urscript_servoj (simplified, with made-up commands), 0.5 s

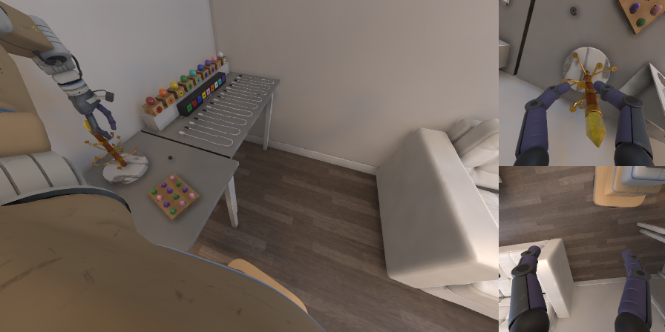R joints -22 139 31 113 -68 39 55, 340 -374 302, 0 0 -100, 0 100 0, 126, tips 0 -74 146, 0 74 147. L joints 153 54 139 65 -22 55 142, 231 736 200, 0 -1 -100, -73 -68 0, 36, tips 0 26 146, 0 -26 147. Torso joints 481. Base. Head 32 50. Camera 87 43 585, 54 34 -77, 53 -85 0
right: servoj([-0.3830, 2.4223, 0.5489, 1.9767, -1.1827, 0.6751, 0.9571])
right: rq_move(0)
right: set_thumb([0.000, -0.074, 0.146])
right: set_index([0.000, 0.074, 0.147])
left: servoj([2.6691, 0.9413, 2.4297, 1.1413, -0.3908, 0.9546, 2.4730])
left: rq_move(183)
left: set_thumb([0.000, 0.026, 0.146])
left: set_index([0.000, -0.026, 0.147])
set_torso([0.481])
set_base([0.000, 0.000, 0.0000])
set_head([0.5591, 0.8727])

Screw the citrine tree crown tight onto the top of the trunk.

right: servoj([-0.3833, 2.4231, 0.5497, 1.9767, -1.1825, 0.6754, 0.9582])
left: servoj([2.8304, 0.8113, 2.2379, 1.1988, -0.3423, 1.0631, 2.2529])
left: rq_move(175)
left: set_thumb([0.000, 0.028, 0.146])
left: set_index([0.000, -0.028, 0.147])
set_base([0.000, 0.000, -0.0003])
set_head([0.5572, 0.8732])
